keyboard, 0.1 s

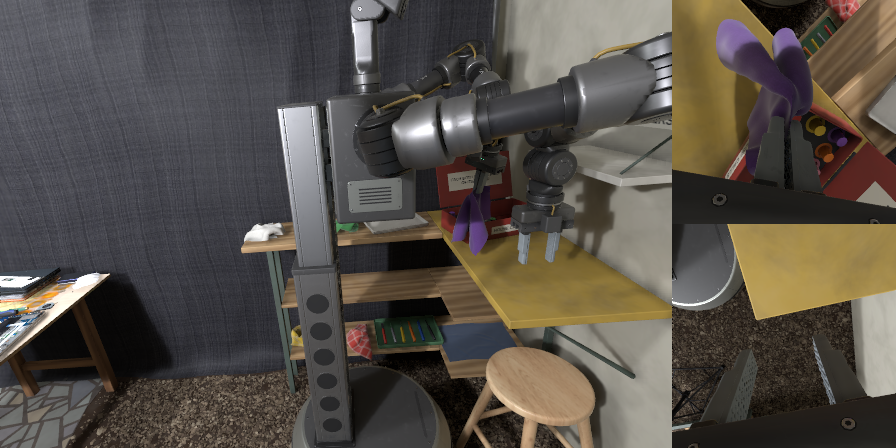R 423 386 705, 0 100 0, 100 0 1, 50. L 430 329 1081, -11 98 19, -53 -22 82, 3. Base. Camera 548, -3 36 93, 100 8 0

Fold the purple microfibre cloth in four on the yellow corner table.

L> a2 r2 w11 q3 z3
